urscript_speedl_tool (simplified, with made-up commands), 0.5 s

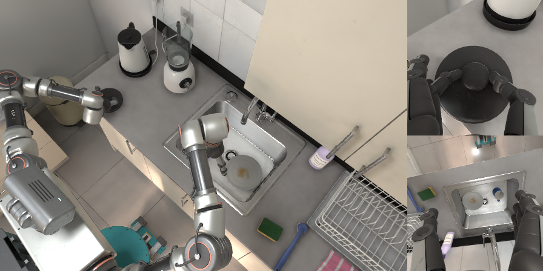R 63 1049 422, 0 100 0, -67 0 75, 126, tips 0 -75 145, 23 74 147, 0 74 147, -23 74 147. L -435 1385 869, 2 65 76, 100 0 -3, 43, tips 0 32 144, 23 -81 144, 0 -29 146, -23 -83 143. Base. Camera 1441, 4 90 44, 100 -4 0

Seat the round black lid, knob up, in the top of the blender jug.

right: speedl(in_tool([0.000, 0.000, 0.000, 0.00, 0.00, 0.00]), a=5)
right: rq_move(0)
right: set_thumb([0.000, 0.000, 0.000])
right: set_index([0.000, 0.000, 0.000])
right: set_middle([0.000, 0.000, 0.000])
right: set_ring([0.000, 0.000, 0.000])
left: speedl(in_tool([0.148, 0.010, -0.145, -0.11, -0.01, 0.09]), a=5)
left: rq_move(197)
left: set_thumb([0.000, 0.000, 0.000])
left: set_index([0.000, 0.000, 0.000])
left: set_middle([0.000, 0.000, 0.000])
left: set_ring([0.000, 0.008, 0.003])
set_base([0.000, 0.000, 0.000])
